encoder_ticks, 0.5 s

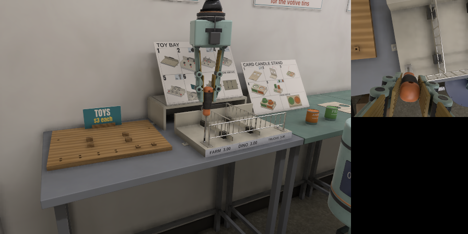R joints 34 21 120 0 39 73, 526 -340 212, 0 0 -100, -95 30 0, 31. Torso joints 126. Base. Camera 1001 391 411, -41 -86 -31, -90 43 0
2438,2282,3418,2043,2492,2884,31,126,0,0,2048

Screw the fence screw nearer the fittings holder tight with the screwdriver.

2437,2283,3418,2050,2493,3421,22,126,0,0,2048
